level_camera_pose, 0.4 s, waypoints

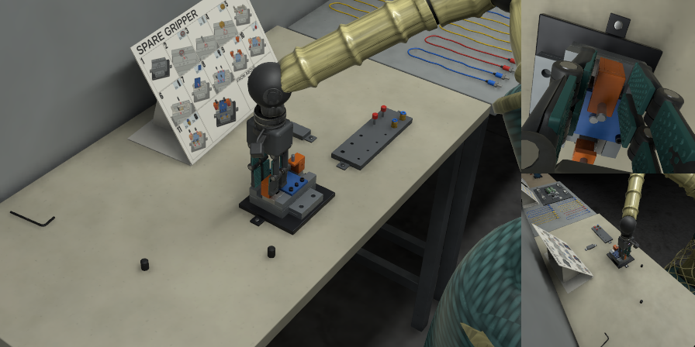R 21 1072 1310, 0 100 0, -79 0 61, 32. Base. Camera 1164, 0 63 78, 100 0 0
R505768578500600500421500561032 B500500500

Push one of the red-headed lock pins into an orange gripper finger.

R505766577500600500421500561032
